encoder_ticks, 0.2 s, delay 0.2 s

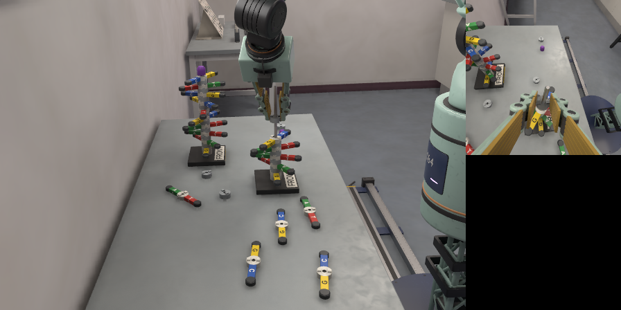R joints -12 33 127 -44 46 -25, 565 -59 227, -14 -54 -83, -97 25 0, 29. Torso joints 149. Camera 679 1141 645, 1 -91 -41, -100 1 -4
1913,2427,3493,1546,2568,1761,29,149

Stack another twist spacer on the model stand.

1916,2471,3504,1502,2519,1819,20,149
